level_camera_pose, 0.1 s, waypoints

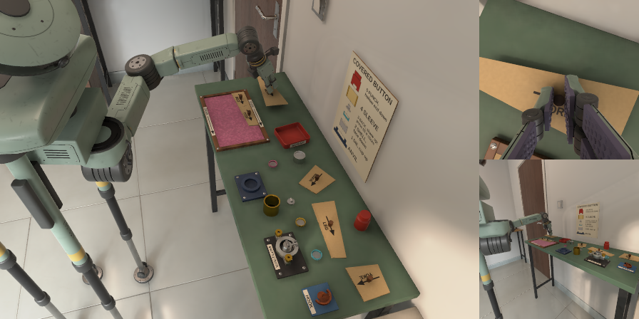R 122 832 1159, 36 90 25, 57 0 -82, 11. Base. Camera 1740, 0 73 68, 100 -1 0
R530708540536590525557500418011 B500500500

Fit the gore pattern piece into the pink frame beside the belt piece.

R525705536536590525557500418000
